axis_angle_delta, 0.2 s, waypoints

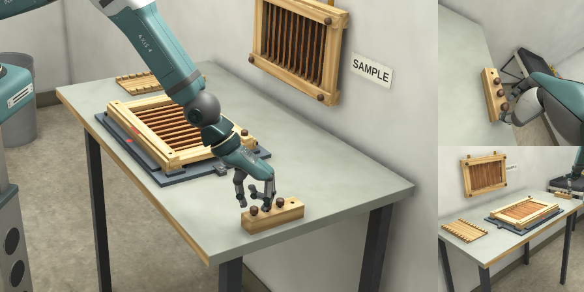R -3 -662 50, 0 0 -100, -12 -99 0, 17, tips 15 24 125, 15 69 125, 6 44 74. Base. Camera -1109 -831 763, 87 19 -46, 23 -97 1

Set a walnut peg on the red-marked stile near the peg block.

position: 0.0 0.0 -0.6; rotation: -0.71 0.57 -0.42 0.2; gripper: 1.7; thumb: 0.0 0.0 0.0; index: -0.1 0.0 0.0; middle: 0.0 0.0 -0.1
base: 0.0 0.0 0.0
